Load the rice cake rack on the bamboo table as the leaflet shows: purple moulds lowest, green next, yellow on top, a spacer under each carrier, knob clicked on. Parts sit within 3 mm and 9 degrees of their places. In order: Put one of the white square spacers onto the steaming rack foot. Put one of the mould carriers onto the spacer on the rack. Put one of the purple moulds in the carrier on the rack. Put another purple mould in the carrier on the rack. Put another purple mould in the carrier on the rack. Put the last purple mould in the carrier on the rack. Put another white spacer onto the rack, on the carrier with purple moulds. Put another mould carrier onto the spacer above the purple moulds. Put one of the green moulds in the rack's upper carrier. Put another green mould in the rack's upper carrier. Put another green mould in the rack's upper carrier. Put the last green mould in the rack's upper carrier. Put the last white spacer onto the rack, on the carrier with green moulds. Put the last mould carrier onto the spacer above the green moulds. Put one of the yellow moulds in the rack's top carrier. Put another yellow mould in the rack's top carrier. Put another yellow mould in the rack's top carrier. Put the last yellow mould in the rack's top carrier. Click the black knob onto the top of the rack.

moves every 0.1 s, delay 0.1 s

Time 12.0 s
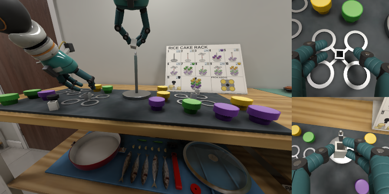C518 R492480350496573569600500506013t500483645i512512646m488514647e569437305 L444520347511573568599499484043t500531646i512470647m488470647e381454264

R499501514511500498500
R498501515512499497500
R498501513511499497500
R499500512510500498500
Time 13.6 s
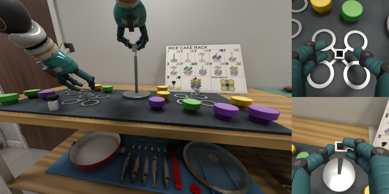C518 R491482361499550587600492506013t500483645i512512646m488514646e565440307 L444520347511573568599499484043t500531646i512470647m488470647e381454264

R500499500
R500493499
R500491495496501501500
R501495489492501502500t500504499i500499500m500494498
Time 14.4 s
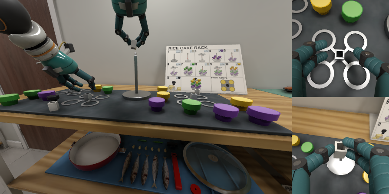C518 R492480354499565576600497504013t500483645i512512646m488514646e567437306 L444521347511572568599499484043t500531646i512470647m488470647e381454264

R501500489491501502500
hold
hold
R499500504504500498500
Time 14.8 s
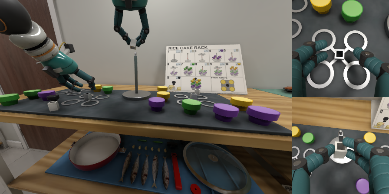C518 R492480350498573569600500503013t500483645i512512646m488514646e567437305 L444521347511573568599499484043t500531646i512470647m488470647e381454264

R499500508507500496500
R499500510508500495500
R499500510509500495500
R499500510509499494500
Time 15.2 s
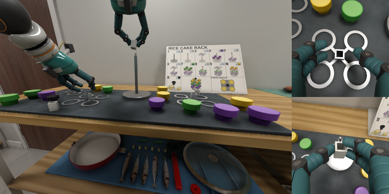C518 R492480353502566575600494502013t500483645i512512646m488514646e565437305 L444521347511573568599499484043t500531646i512470647m488470647e381454264

R499500510510499494500
R500500511510500494500
R499501511510500494500
R499501509508499495500
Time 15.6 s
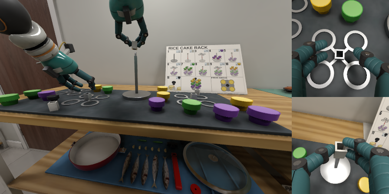C518 R492480359508552585599483501013t500483645i512512646m488514646e561437306 L444521347511573568599499484043t500531646i512470647m488470647e381454264

R500502506506499497500
R500503503
R500505501
R500505500
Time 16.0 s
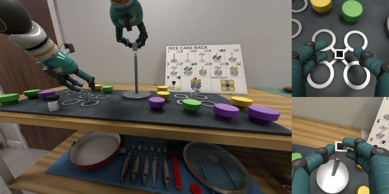C518 R491481360508547588598481501013t500483645i512512646m488514646e560438306 L444521347511573568599499484043t500531646i512470647m488470647e381454264

R500506500
R500504500
hold
hold
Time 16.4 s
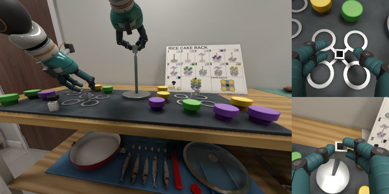C518 R491483360508547588598481501013t500483645i512512646m488514646e559439306 L444521347511573568599499484043t500531646i512470647m488470647e381454264

R500504500500501499500
R500508500
R500510500
R500512500
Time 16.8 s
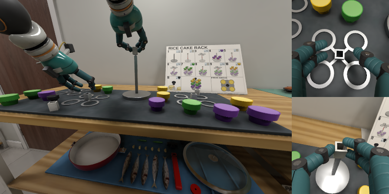C518 R491485360509547588598480500013t500483645i512512646m488514646e559440307 L444521347511573568599499484043t500531646i512470647m488470647e381454264

R500518500
R499526499
R499535499
R499542499t500505498m500492497
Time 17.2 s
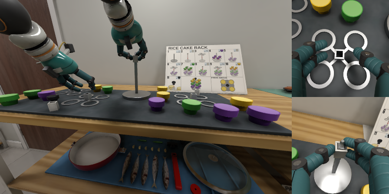C518 R492494361510547588598480500014t500483645i512514647m488515646e558444308 L444521347511573568599499484043t500531646i512470647m488470647e381454264

R499546499t500506498i500493498e493522505
R499545500t500507497
R498545499i500493497
R499543499
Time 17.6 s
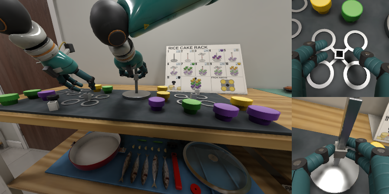C518 R492513361510547588598480500014t500483645i512514647m488514646e555454310 L444520347511573568599499484043t500531646i512470647m488470647e381454264

R499534499t500506498
R498521499
R498509499
hold
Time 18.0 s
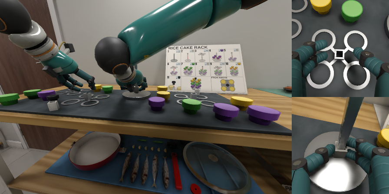C518 R492525360510547588598480500014t500483645i512514647m488514646e552463311 L444520347511573568599499484043t500531646i512470647m488470647e381454264

hold
R500500500500500500500
hold
hold
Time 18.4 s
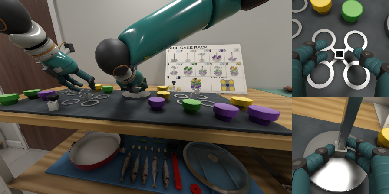C518 R492525361510547588598480500014t500483645i512514646m488514646e552463311 L444520347511573568599499484043t500531646i512470647m488470647e381454264

hold
R500500500
hold
hold
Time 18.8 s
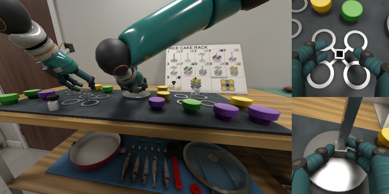C518 R492525361510547588598480500014t500483645i512514646m488514646e552463311 L444520347511573568599499484043t500531646i512470647m488470647e381454264

hold
Ri500494498 L500501500t500499500i500501500m500501500
R499500500t500503499i500497499m500496499 L500505500t500495500i500506500m500506500
R498500499500499500500t500499500i500501500m500501500 L500510500
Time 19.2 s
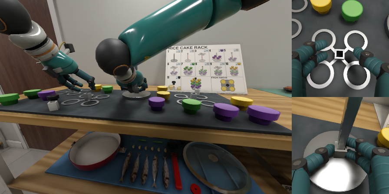C518 R492525361510547588598480500014t500483645i512514646m488514646e552463311 L444521347511572568599499484043t500530646i512471647m488471647e381454264

Rt500498500i500502500m500502500 L500515500t500495500i500506500m500506500
Rt500497500i500502500m500503500 L499516500t500495500i500506500m500506500
R500497498t500496500i500503500m500503500 L499513500t500495500i500506500m500506500
R501493495t500491500i500510500m500509500 L500508500499500500500t500495500i500506500m500506500
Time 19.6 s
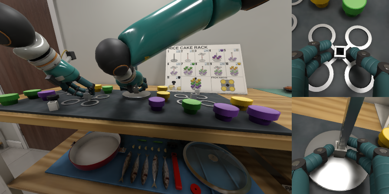C518 R491525360509547588598480501020t500480645i512517647m488517646e552463311 L443527347511573568599499484028t500524646i512478647m488478647e381457265

R508487489t500484500i500518499m500517500 Lt500495500i500506500m500506500
R518482484499499500500t500478500i500524499m500523500 L501501500t500495500i500506500m500506500
R529481481495493499500t500484500i500518500 Lt500495500i500506500m500506500
R538482481492488498500m500511500 Lt500499499i500502499m500502499
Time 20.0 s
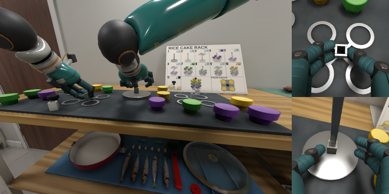C518 R497519355507548587598480503057t500462645i512537646m488535647e557459311 L444528347511573567599499484017t500519646i512484647m488484647e381459266

R543484482491486497500 Lt500496498i500503498m500503498
R545487483490485497500 Lt500492496i500505497m500505497
R546489483490485497500e572476471 Lt500490497i500507498m500507498
R546489483491485497500e569479463 L500498500t500491497e500500500
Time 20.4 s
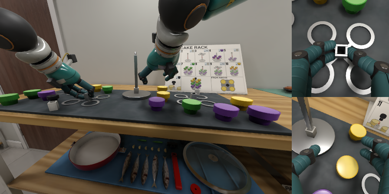C518 R515513347491560580594478527069t500457645i512543647m488542647e584448306 L444528347511573567599499484016t500518645i512485646m488485646e381459266

R545490483491485498500e566485455 L502491499e502493500
R545492482490485498500 L505482498500499500500e502490500
R545491482490485497500 L515468496501498500500i500507497m500507497e506484503
R545495481490485497500 L526463491500497501500e511483509
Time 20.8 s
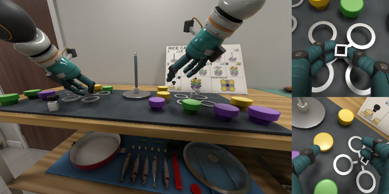C518 R534509339476570567584480550069t500456645i512543647m488542647e613441287 L445523347511573567599499485015t500518645i512485647m488485647e381456266

R543496479491485498500 L534460490500497501500e516482514
R541500476491485498500 L537462489500496500500e520481517
R538503472491485497500 L539465489500496500500
R536504470491484497500 L540465490500496500500
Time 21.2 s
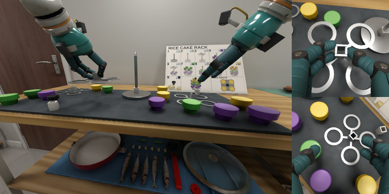C518 R552508328466579551570486570069t500456645i512543647m488542647e632443262 L460506342507573568600500490015t500518645i512485646m488485646e388448271

R533507468491484497500 L541466490499496500500
R531510468491484497500 L541467492500497500500
R529513469490485497500 L542466497500497500500e540478517
R526516472491486497500 L541468504500496500500e542478515
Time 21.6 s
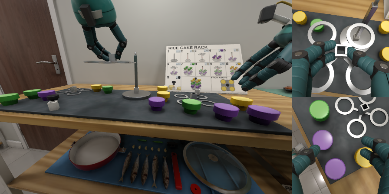C518 R567511314459586531552493585069t500456645i512543647m488542647e640450243 L478491338503573568600500495015t500518645i512485646m488485646e402440280

R518517481494489498500 L536471514500496500500
R508516491496494499500 L527478522500497500500
R502509498 L516486524
R500503500499499499500 L506494519
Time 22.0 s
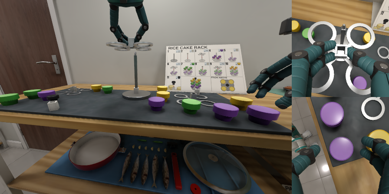C518 R573518307458589519540500591069t500456645i512543647m488542647e641452237 L492480345500573568600500501015t500518645i512485646m488485646e418433286

L501498511501500500500
hold
hold
hold
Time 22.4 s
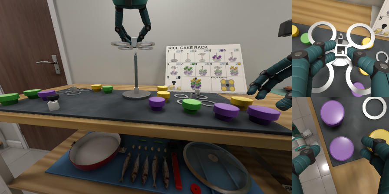C518 R573518307458589518540500592069t500456645i512543647m488542647e641452237 L493479349499573568600500501015t500518645i512485646m488485646e421434287

R500500500 L499500509500499500500
L499501518
L500502523
L500502524499500500500
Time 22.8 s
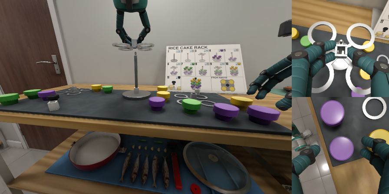C518 R573518307458589518540500592069t500456645i512543647m488542647e641452237 L492479354499573568600500502015t500518645i512485646m488485646e422435288

L499501517
L499501509
L500503503
L501505501
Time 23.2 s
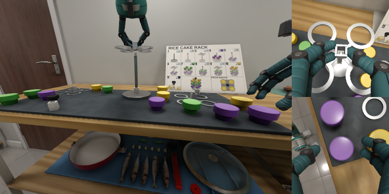C518 R573518307458589518540500592069t500456645i512543647m488542647e641452237 L492481361499574568600500502015t500518645i512485646m488485646e425437290

L501505500
L500505500
L499504500
hold
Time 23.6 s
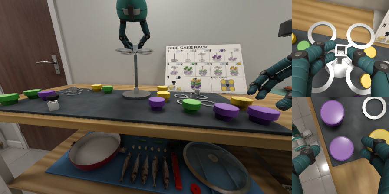C518 R573518307458589518540500592069t500456645i512543647m488542647e641452237 L492483361499574568600500502015t500518645i512485646m488485646e425438290

hold
hold
L500503500
L500507500
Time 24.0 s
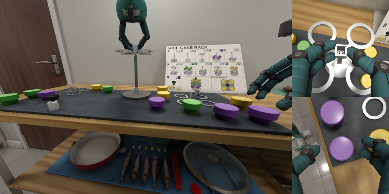C518 R573518307458589518540500592069t500456645i512543647m488542647e641452237 L492483361499573568600500502015t500518645i512485646m488485646e425438290

L500511500
L501513500
L501521500
L500530500e500511504
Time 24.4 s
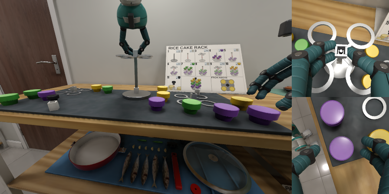C518 R573518307458589518540500592069t500456645i512543647m488542647e641452237 L492488361499573568600500502015t500518645i512485646m488485646e425440291

L500532500
L500529499
L500529499
L500528500
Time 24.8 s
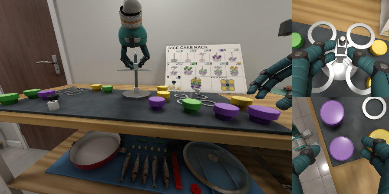C518 R573518307458589518540500592069t500456645i512543647m488542647e641452237 L492501361499573568600500502015t500518645i512485646m488485646e425446293

L500524500
L500518500
L500510500
hold
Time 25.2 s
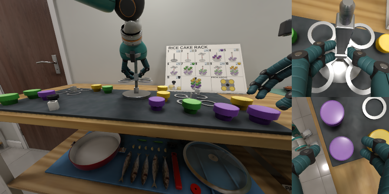C518 R573518307458589518540500592069t500456645i512543647m488542647e641452237 L492511361499574568600500502015t500518645i512485646m488485646e425451294

hold
hold
L499511500500501500500
L499521499500502500500
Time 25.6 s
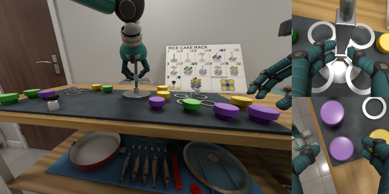C518 R573518307458589518540500592069t500456645i512543647m488542647e641452237 L492511361499573568600500502015t500518645i512485646m488485646e425452294

L500520499
L500511500
L500505500
hold
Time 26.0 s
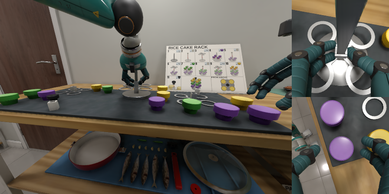C518 R573518307458589518540500592069t500456645i512543647m488542647e641452237 L492518361500574568600500500015t500518645i512485646m488485646e425456295

hold
R501505500t500505500i500496500m500496500 Lt500493498i500505499m500505499
R501511499i500495500m500495500 Lt500498500i500502500m500502500
R501514500t500505500i500495500m500495500 Lt500501500i500499500m500499500
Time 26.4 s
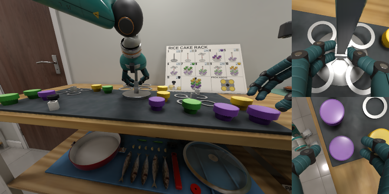C518 R573520307458589518540500592066t500459645i512541647m488541647e641452237 L492518361500573568600500500016t500518645i512485647m488485647e425456295

R500515500t500505500i500495500m500495500 Lt500502500i500498500m500498500
R500512500t500505500i500495500m500495500 L499498498t500503500i500497500m500497500
R500507500t500505500i500495500m500495500 L497493495t500504500i500496500m500496500
R500503500t500505500i500495500m500495500 L490485490t500512500i500488500m500486500e489486494
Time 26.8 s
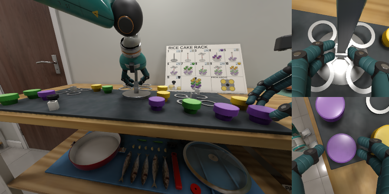C518 R573525307458589518540500592054t500465645i512536647m488535647e640451239 L492518360500574568600500500021t500521646i512482647m488483647e424456295

Rt500505500i500495500m500495500 L481480487500502501500t500519500i500480500m500480500
Rt500505500i500495500m500495500 L468480487497509502500t500524499i500478500m500478500
Rt500499500i500495500m500499500 L458485488495515502500t500515499
R500500500t500503499i500498499m500497499 L451487490494517503500t500506499
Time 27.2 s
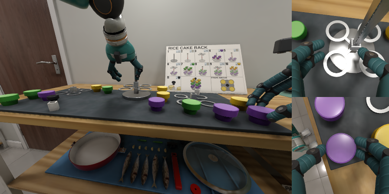C518 R573526307458589518540500592046t500468646i512531647m488532647e640451239 L482511355504575566600502491063t500543646i512462647m488462647e414450290

Rt500507499i500496499m500495499 L450490492494517503500t500499500
Rt500511498i500495499m500493499 L451492495494518503500e459492466
R500499500t500510498i500494499 L450494497494518503500
R498492502i500493499m500492499 L449496499494518504500
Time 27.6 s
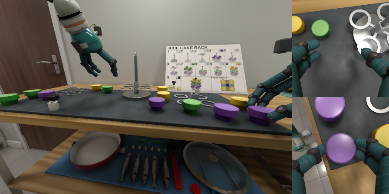C518 R574526307458589518540500592045t500469645i512531647m488531647e640451239 L460507351517581557594505465070t500544645i512457647m488457647e393446276

R494483507500499500500 L449498499494518504500
R486476518500497500500 L450500499495518503500
R478475528500496500500 L451501499495518503500
R471478536500495500500 L450504499494518504500
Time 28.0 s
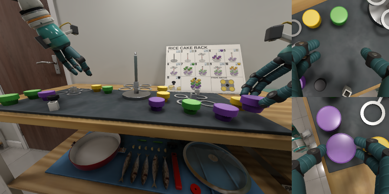C518 R569518312458589517537500593045t500469645i512531647m488531647e640450243 L438506351526585545581505442069t500544645i512457647m488457647e382448264

R467483540500495500500e478481552 L451505499494518504500
R464488541500494500500 L451508499494518504500
R463491540501494500500 L451510498495518503500e499507501
R462497538500495500500 L455515498495518503500
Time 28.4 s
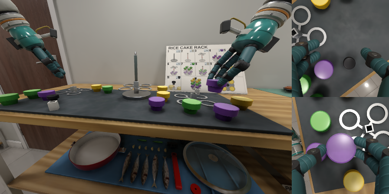C518 R554511329457589513529500596045t500469645i512531647m488531647e630442265 L417508350532590529563503422069t500544645i512457647m488457647e379451260

R462499539501495500500 L460518499495516504500
R462500539501495500500 L474519500496512503500
R461500539501495500500 L487516500498507502500
R462500538500495500500e458505537 L495510500
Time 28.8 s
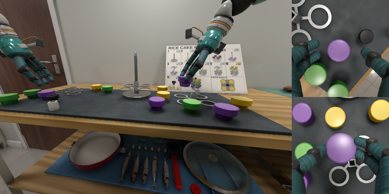C518 R538511346456589510521500598045t500469645i512531647m488531647e614439285 L402516349533593517545500411069t500544645i512457647m488457647e380456264

R462499538500494501500e456506533 L499503500500501501500
R461500538501494501500 L500500500
R460501536501495500500
R458504532501495500500
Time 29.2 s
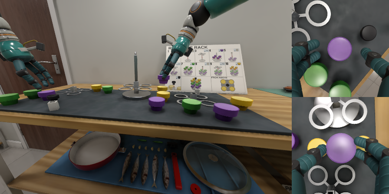C518 R520511362455589505512501599045t500469645i512531647m488531647e595443300 L402518349532593516544500410069t500544645i512457647m488457647e380457265

R459506527501495500500
R467507517501497500500
R479506508501499500500
R491504503
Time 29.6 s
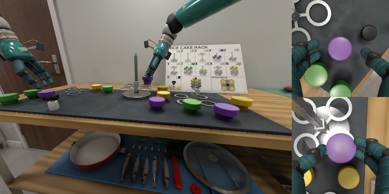C518 R505513372455589503506500600045t500469645i512531647m488531647e574450309 L402518349532593516544500410069t500544645i512457647m488457647e381457265

R498502501
hold
R500500500
R500500500
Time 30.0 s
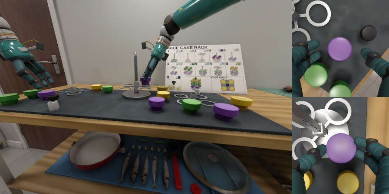C518 R503514372455589503506500600045t500469645i512531647m488531647e572452310 L402517349532593516544500410069t500544645i512457647m488457647e380457265

R500504499
R500508498
R500510499
R500508500
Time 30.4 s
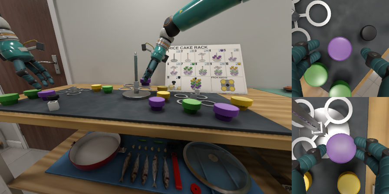C518 R503517372455589503506500600045t500469645i512531647m488531647e572452310 L402517349532593516544500410069t500544645i512457647m488457647e380457265

R500506500
hold
R500501500
R499500501
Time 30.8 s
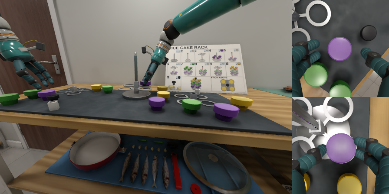C518 R503519372455589503506500600045t500469645i512531647m488531647e572454310 L402517349532593516544500410069t500544645i512457647m488457647e380457265

hold
R499500501
hold
hold
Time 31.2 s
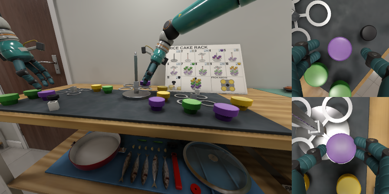C518 R503519372455589503506500600045t500469645i512531647m488531647e572454310 L402517349532593516544500410069t500544645i512457647m488457647e380457265

hold
R501500499
hold
hold
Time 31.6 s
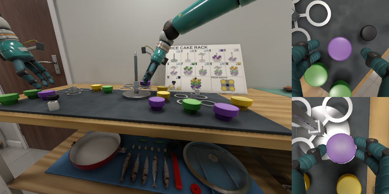C518 R503519372455589503506500600045t500469645i512531647m488531647e572454310 L402517349532593516544500410069t500544645i512457647m488457647e380457265

hold
Rt500505499i500497499m500496499 L500505500t500495500i500505500m500505500
Rt500501500i500499500m500499500 L500511500
Rt500498500i500502500m500502500 L500515499t500495500m500505500
